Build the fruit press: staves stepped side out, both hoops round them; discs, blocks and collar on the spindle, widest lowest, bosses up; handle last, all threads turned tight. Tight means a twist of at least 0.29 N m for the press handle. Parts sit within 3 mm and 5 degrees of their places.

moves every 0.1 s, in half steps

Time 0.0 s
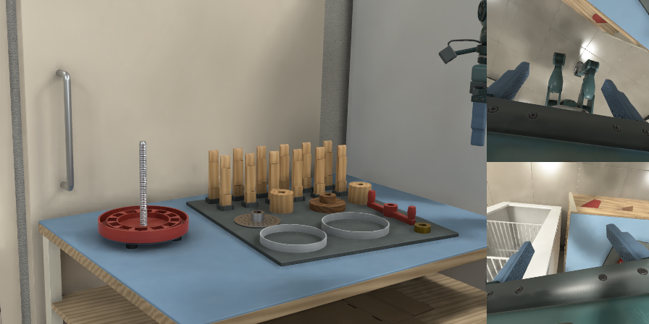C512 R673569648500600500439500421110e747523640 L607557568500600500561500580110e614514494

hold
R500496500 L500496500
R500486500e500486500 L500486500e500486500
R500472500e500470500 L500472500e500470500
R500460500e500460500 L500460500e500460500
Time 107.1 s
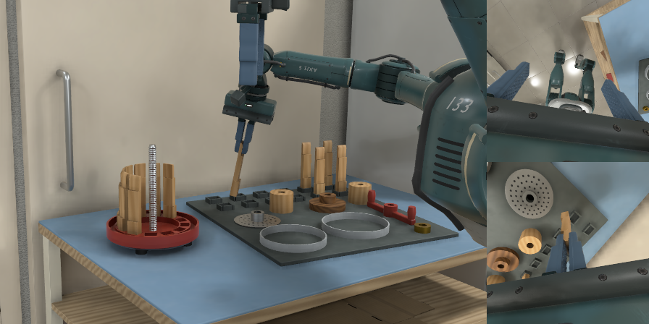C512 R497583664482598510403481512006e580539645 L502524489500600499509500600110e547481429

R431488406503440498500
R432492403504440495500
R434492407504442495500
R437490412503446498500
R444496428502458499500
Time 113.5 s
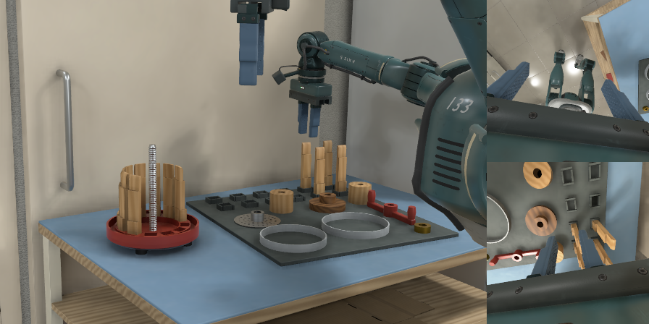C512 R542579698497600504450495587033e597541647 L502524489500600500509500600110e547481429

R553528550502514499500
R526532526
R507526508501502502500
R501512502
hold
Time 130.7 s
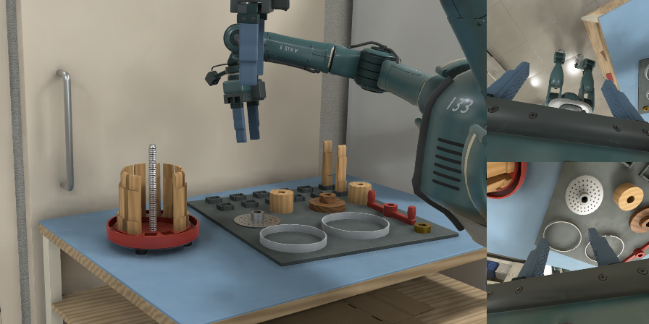C512 R505573647510598484549509587060e571534642 L502524489500600500509500600110e547482429

R561498555488580500500
R559498556488580500500
R559500556488580500500
R559500556488580500500
R557498557491578500500
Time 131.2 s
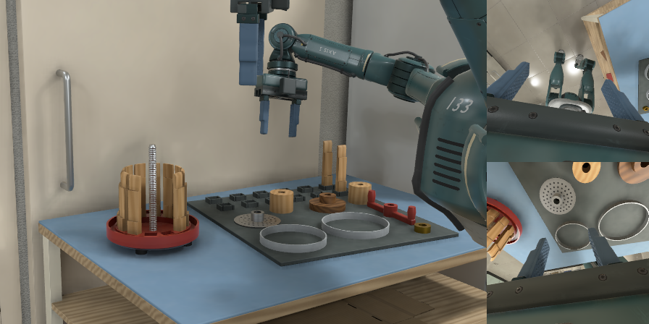C512 R522572662492595471595516527060e591539646 L502524489500600500509500600110e547482429

R558500559491580500500
R559500561488580500500
R559502561488578500500
R559506561491570500500
R562510566494564501500e545522491
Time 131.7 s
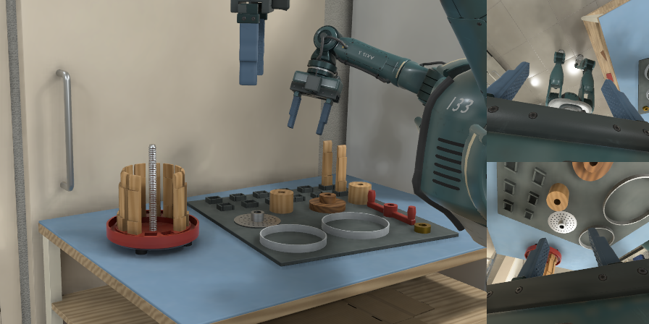C512 R538573679472592475588515455060e607544646 L502524489500600500509500600110e547482429

R574516575495556503500e542522493
R583522582497546506500e538522490
R587526586498542505500
R585526585500540504500
R579526579499538503500
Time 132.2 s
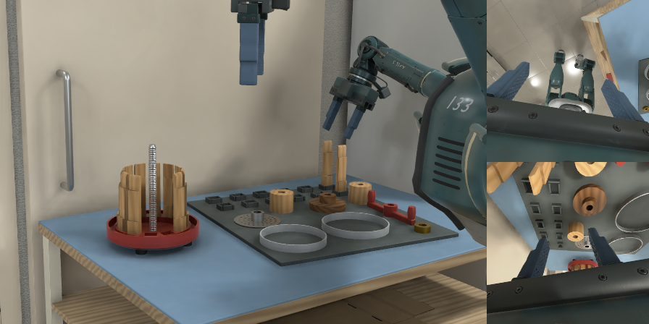C512 R559578701458590487559516420060e616548644 L502524489500600500509500600110e547481429

R569526569499534503500
R536526544501522502500
R508528518
R496518505502502499500
hold
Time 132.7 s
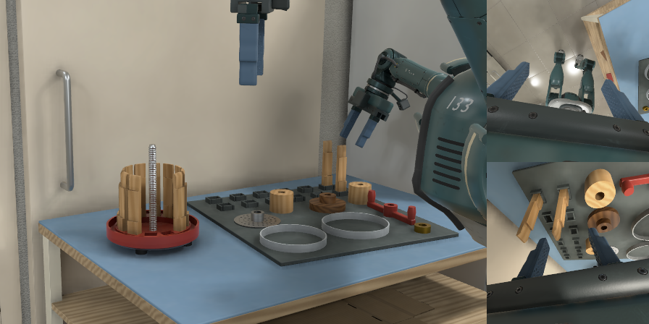C512 R568585711455589494543516411060e616548644 L502524489500600500509500600110e547481429

hold
R490518499
R481538499498498501500
R478542498
R483532498500500500460e496510500
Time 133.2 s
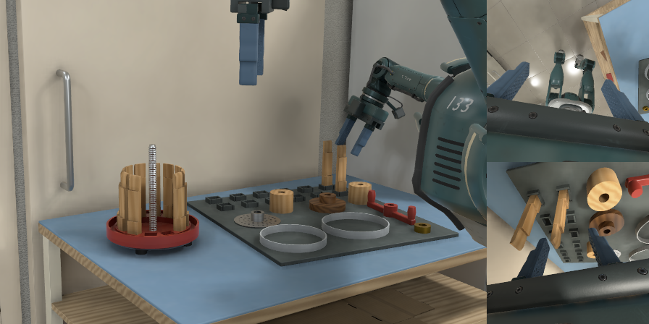C512 R565591711455589493544515411060e615549644 L502524489500600500509500600110e547481429

R490518499500500500460
R497506499500500500460
R500500500500500500460
R500500500500500500461
R500500500
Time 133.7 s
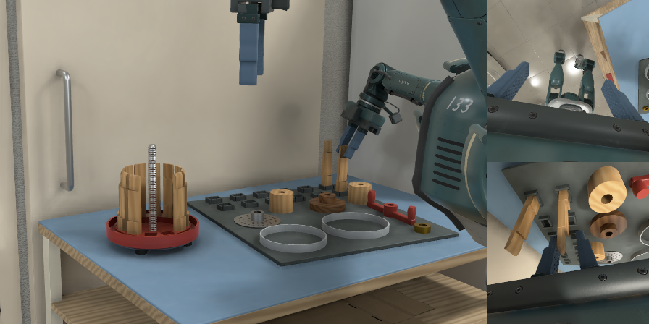C512 R564594711455589493544515411021e614550644 L502524489500600500509500600110e547481429

hold
hold
hold
hold
R500496500
R500476496
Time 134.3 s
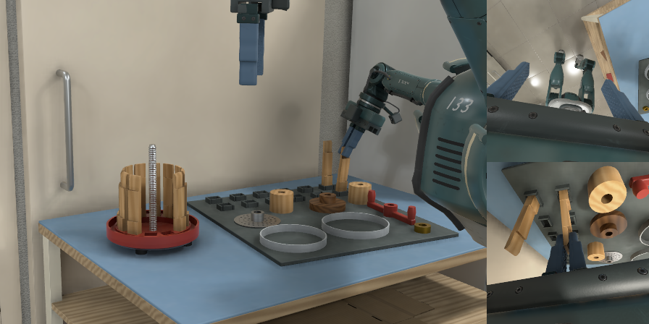C512 R564594711455589493544515411006e614550644 L502524489500600500509500600110e547481429

R498454488501492497500
R489454467505464481500
R475464452512436461500
R466470448520422454500
R464472449525418458500
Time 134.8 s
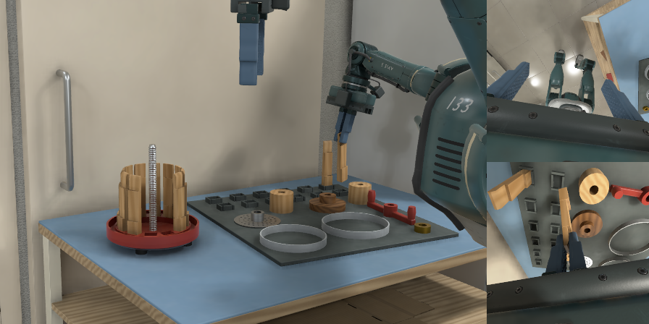C512 R559583702481598490578509438006e609545646 L502524489500600499509500600110e547481429

R464474449525418470500
R460480449520420482500
R456486447511420491500
R454490448503420496500
R453496446497420499500
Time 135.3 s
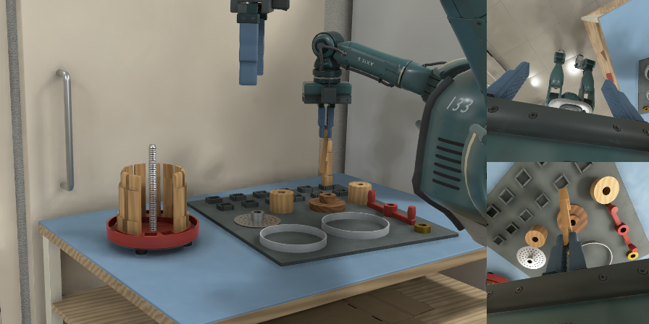C512 R548578687500600501599500511006e607544646 L502524489500600499509500600110e547481429

R455500445497420499500
R455500445498420501500
R453500446498420501500
R453502444498420501500
R453502446499420498500
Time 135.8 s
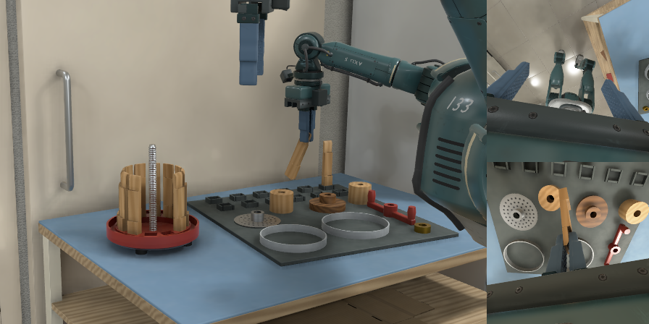C512 R536578672500600500565500576006e604542646 L502524489500600500509500600110e547481429

R453502444499418498500
R453502446500420500500
R453502446498420501500
R455500445497420499500
R455502445499420498500e465488499 Le502500499
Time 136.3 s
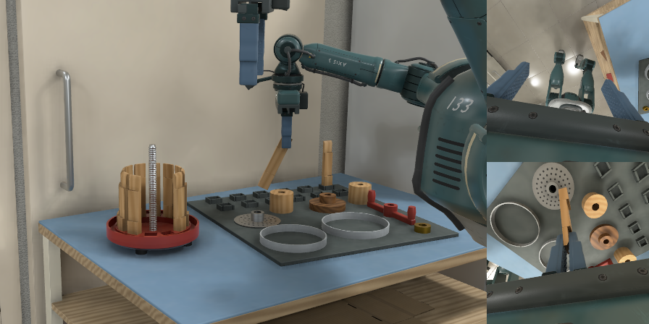C512 R523578657500600500494500600006e595541647 L502524489500600500509500600110e547481429

R453502444500418500500
R453498444498418501500
R455502445499420498500
R453502446500420500500
R453502446498420501500
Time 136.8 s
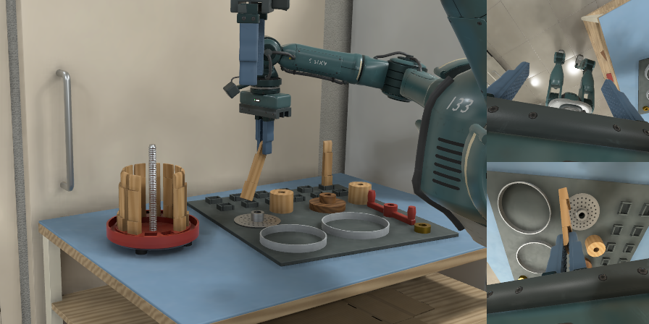C512 R511579642500600501426500567006e584538645 L502524489500600500509500600110e547481429

R453502446498420501500
R453502446500420500500
R453502444500420500500e450482485
R454502443499418498500e449486483
R455500445499418498500e450488480
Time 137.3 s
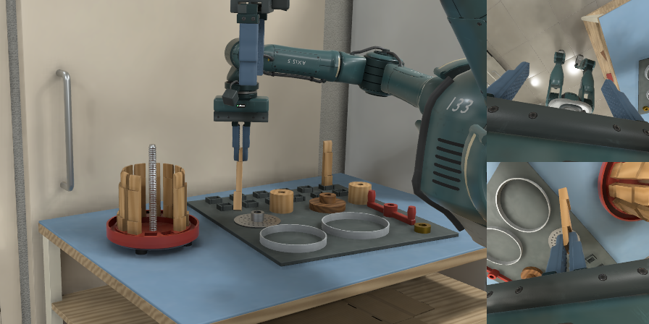C512 R498579627500600500400500497006e571535642 L502524489500600499509500600110e547481429

R453502446500420500500e449492478
R453500446498420501500
R454502443500418500500
R453502446500420500500
R453502446503420501500
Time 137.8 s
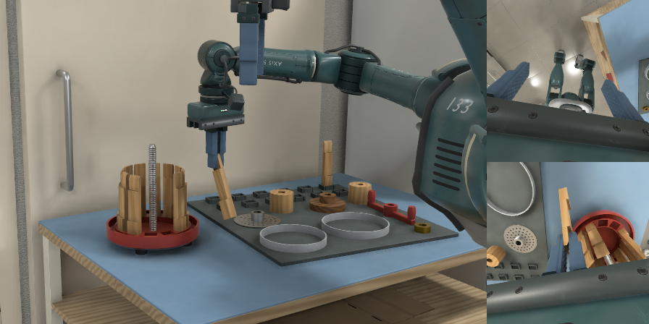C512 R486580612500600500430500428006e556534635 L502524489500600500509500600110e547482429

R449500451515420514500
R443500456527420531500
R439502473527428540500
R433504492523438545500
R427508509519454547500e517510514
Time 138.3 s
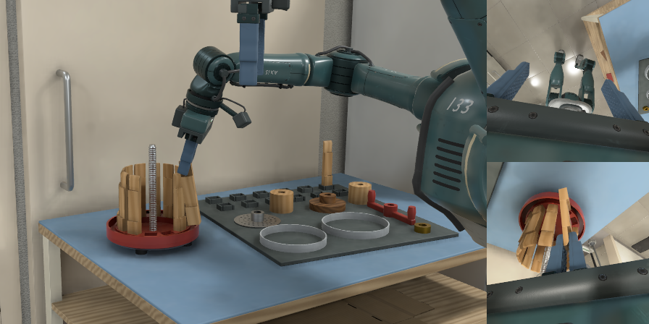C512 R469581602468594512491510401006e552535632 L502524489500600500509500600110e547482429

R428510515515470547500
R447514500508484530500
R469516485
R483508486499500503500
hold
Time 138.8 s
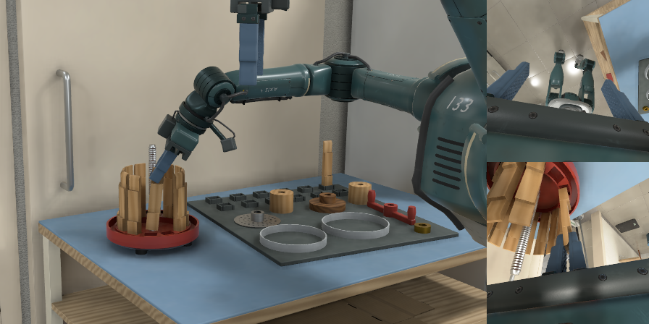C512 R457584602447584512503516401006e551537632 L502524489500600500509500600110e547481429

R501500502
hold
hold
R498504501
R496508505
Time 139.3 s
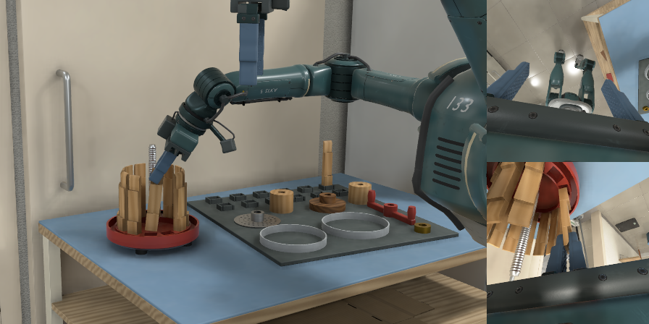C512 R457584602446584512502515401006e552537632 L502524489500600500509500600110e547481429

R497510504
R498508501
R500508500
R502508499
R505506497
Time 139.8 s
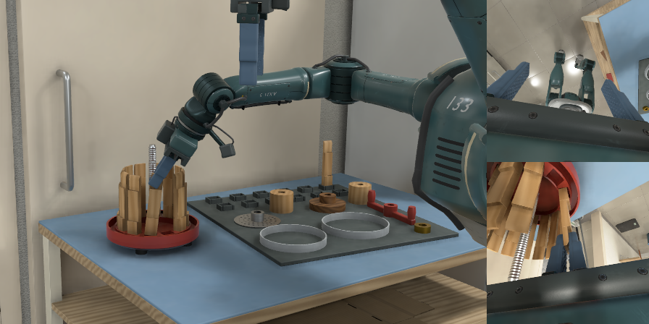C512 R457587602446584512502515401006e551538632 L502524489500600500509500600110e547481429

R505504497498500497500
R498506505490502490500
R490508515482502485500
R486508519481500483500
R486508517485500486500
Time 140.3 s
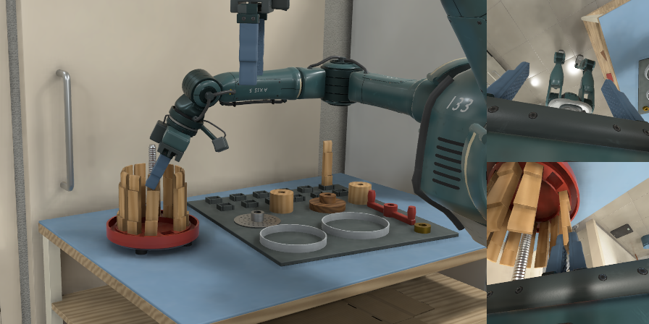C512 R455588605455589502503503400006e550539631 L502524489500600500509500600110e547481429

R491508512491500491500
R495508507495500496500
hold
hold
hold
